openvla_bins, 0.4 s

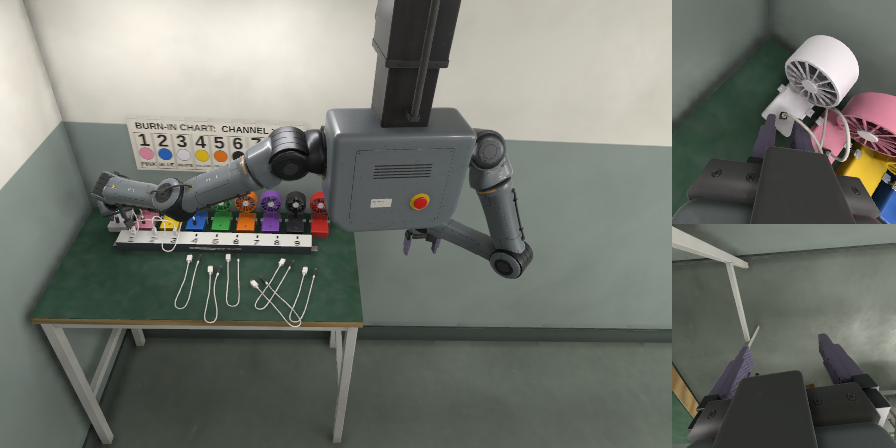R 299 91 1672, -7 77 63, 99 -5 16, 94. L -762 -31 1634, -36 32 87, 83 -31 46, 25. Base. Camera 1133, 7 -77 -63

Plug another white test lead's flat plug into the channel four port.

128 128 128 128 128 128 255 142 103 88 134 127 118 67 128 128 128
